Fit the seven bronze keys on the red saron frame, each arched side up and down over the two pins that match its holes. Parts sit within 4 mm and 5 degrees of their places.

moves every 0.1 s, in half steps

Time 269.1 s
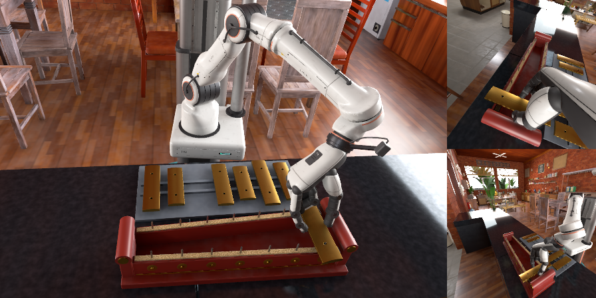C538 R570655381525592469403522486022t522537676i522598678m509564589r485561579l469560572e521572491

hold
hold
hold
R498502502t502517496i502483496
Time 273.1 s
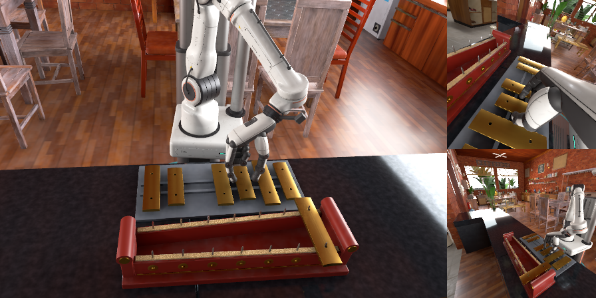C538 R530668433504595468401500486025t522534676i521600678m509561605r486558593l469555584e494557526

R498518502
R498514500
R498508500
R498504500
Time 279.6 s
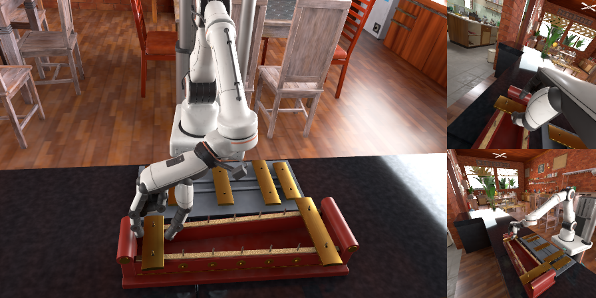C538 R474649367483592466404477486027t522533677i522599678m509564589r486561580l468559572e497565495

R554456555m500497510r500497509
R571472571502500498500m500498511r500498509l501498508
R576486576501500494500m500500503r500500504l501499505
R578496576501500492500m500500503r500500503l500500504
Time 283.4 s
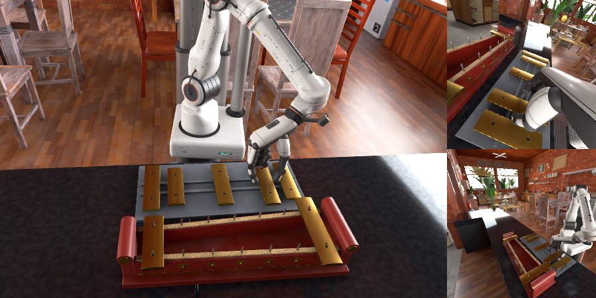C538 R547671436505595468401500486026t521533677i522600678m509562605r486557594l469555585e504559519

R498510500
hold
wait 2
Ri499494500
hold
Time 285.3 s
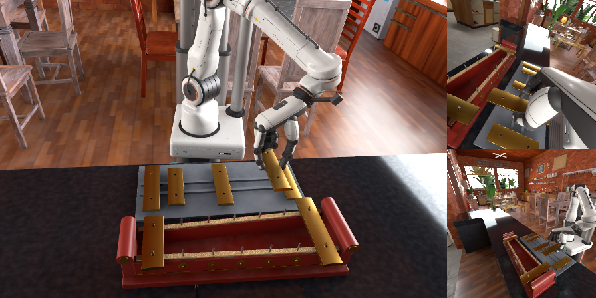C538 R548648427505595469401501486022t520536676i522596678m509562591r486558581l469559574e501558521

R511460407t505533490m500502498r500502498l500501499
R510476404
R510484402
R510488400
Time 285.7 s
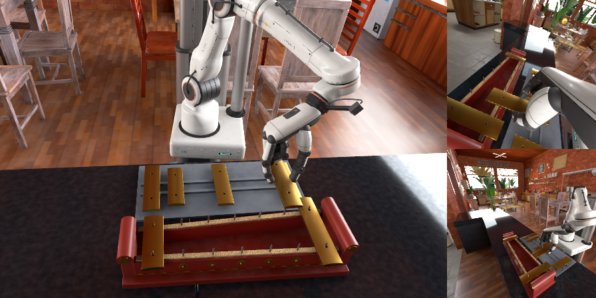C538 R551643406504595470401500486023t520536676i522596678m509564589r486560580l469560573e510562509

R512492401
R511496407
R510502416
R506506432
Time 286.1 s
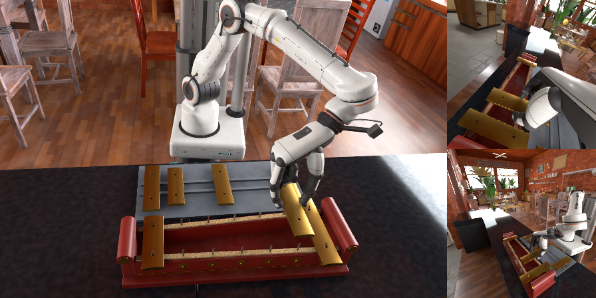C538 R553644386504595470401500486023t521536676i522596678m509564589r486560580l469560573e518569495

R506512455
R503510477
R501504494
Rt505534490r499501499
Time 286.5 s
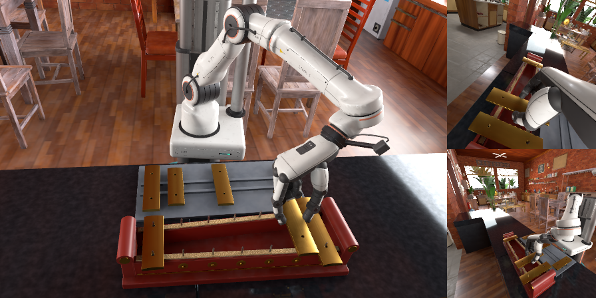C538 R554647379504595469401500486023t521536676i522596678m509564589r486560580l469560573e521573490

R498492502
R498492502498498500500
hold
hold
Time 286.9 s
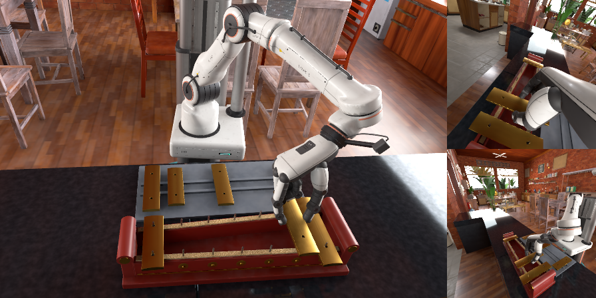C538 R554647379505595468401500485023t521536676i522596678m509564589r485561579l469560573e520572490

R497504505500502498500
R497514505501502496500
R499516504502502498500
R498508502
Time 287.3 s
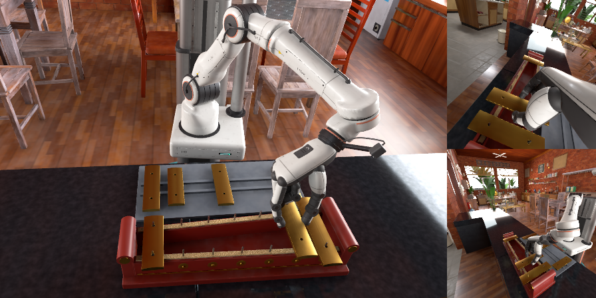C538 R554650379506595469401501486023t521536676i522597678m509564589r485561579l469560573e521573490

R499508504
R498510502
R498514502
R498518502
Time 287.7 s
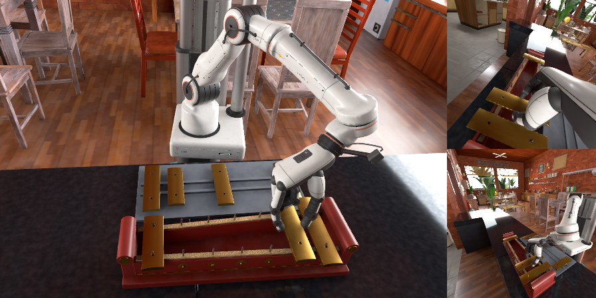C538 R554654379506595469401501486023t521536676i522597678m509564589r485561579l469560573e521573489

R496518503t506534490
R498514502
R498504502
hold
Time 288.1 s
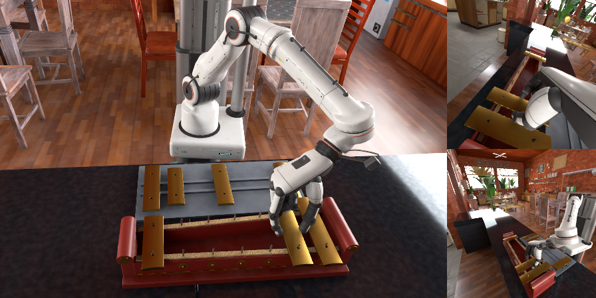C538 R554658379506595469401501486023t522536677i522596678m509564589r485561579l469560573e521574489

hold
R498500502t502517496i502483496
Rt499500500i500500501
R496494503t500499500i500501500
R496486503t500498500i500501500
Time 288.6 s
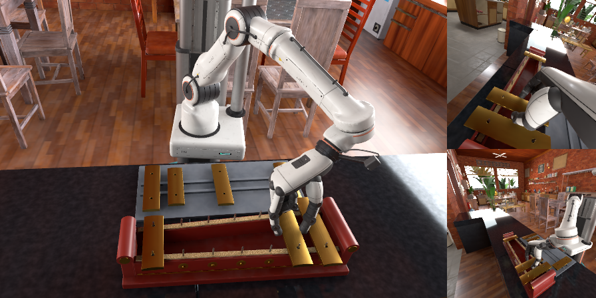C538 R554657379505595469401501486026t522534677i522599679m509564589r485561579l469560573e521574489

R498468502t500498500i500501499
R494448503
R470442514m500499504r500499502l500499502
R442448529m500499508r501495505l501497507
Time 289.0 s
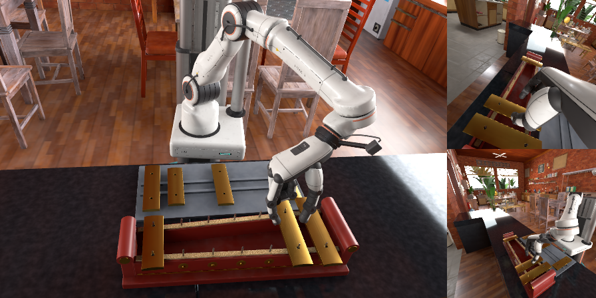C538 R550647381506595469401501486027t522533677i522599678m509563591r485560581l468559574e519571491

R419462540t499501500m500499508r500498509l501498505
R410478545m500500509r500499505l501498507
R406490546i499500500m500500503r500500503l501498505
R406494546m500500503r500500503
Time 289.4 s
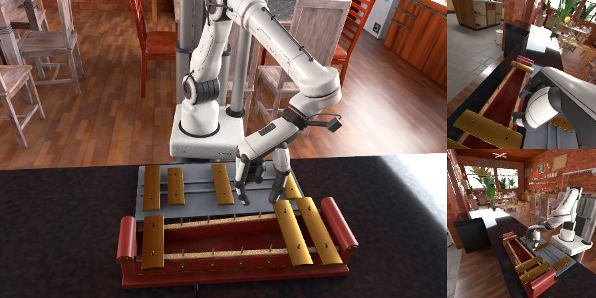C538 R531643390506595469401502486026t521533677i522600678m509563600r486557588l469556582e507563504

R404498548m500500503l500500503
R404500548r500500503l501500502
R406500546m500500503r500500503
R408500546m500500502r500500503
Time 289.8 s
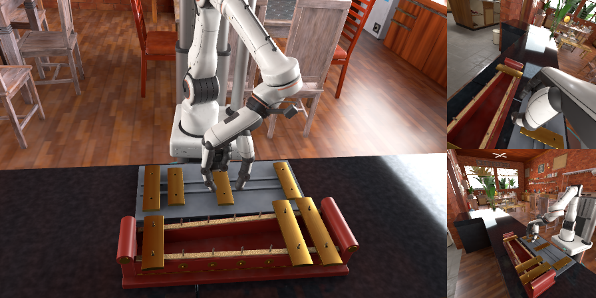C538 R511643400507595469401502486026t521534677i521600678m509562603r486557592l470555584e496558518

R406502546501502504500m500499502r500500503
R405504544
R405506544r500500501
R408510546
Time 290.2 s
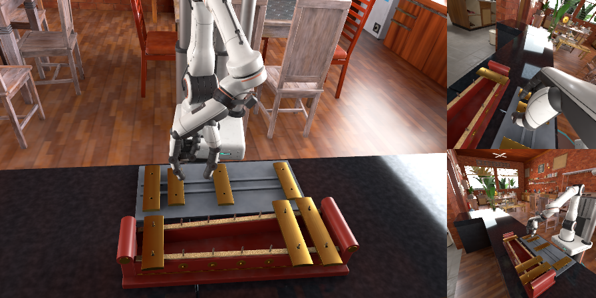C538 R490644409506595469401502486026t521534677i521600678m509561605r486557594l470555584e489557533

R408514546
R409520543501500504500
R409528543
R415538541
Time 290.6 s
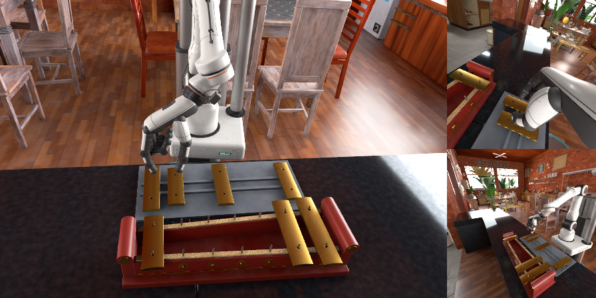C538 R473649418506595469401501485026t521534677i521600678m509561605r486557594l470555584e488559546

R428552535
R447560524
R470560514
R489548506
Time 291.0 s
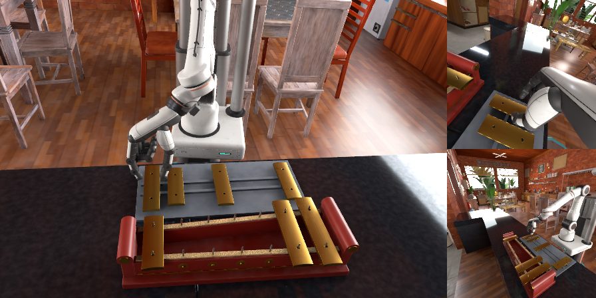C538 R461661423506595469401501485026t521534677i521600678m509561605r486557594l470555584e491559548

R498526500
hold
hold
hold
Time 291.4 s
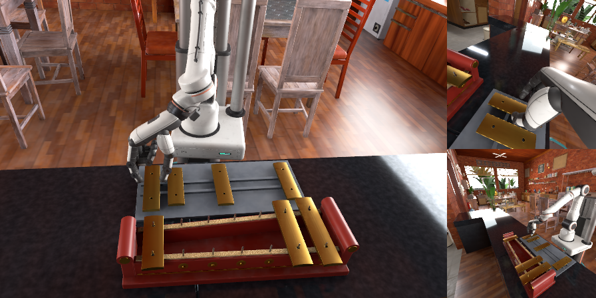C538 R461664423504595469401500486026t521534677i521600678m509561605r486557594l470555584e490559546

R498510500
R498520498
R498524498
R500520500
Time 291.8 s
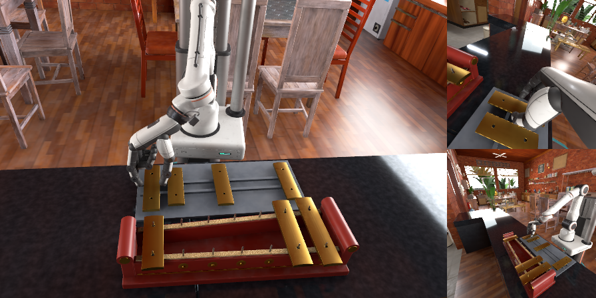C538 R461668423504595469401500486026t521534677i521600678m509561605r486557594l470555584e490558543

R500518500
R500516500
R498514500
R498510502
